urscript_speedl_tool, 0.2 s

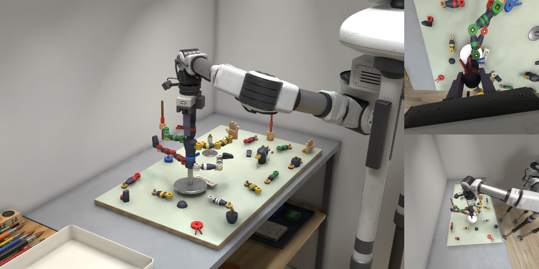R -32 634 1560, 0 100 -2, 32 2 95, 35. Base. Camera 866, 0 38 92, 100 -1 0

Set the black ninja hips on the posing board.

speedl(in_tool([-0.013, -0.013, 0.016, 0.00, -0.01, -0.26]), a=5)
rq_move(197)
set_base([0.000, 0.000, 0.00])
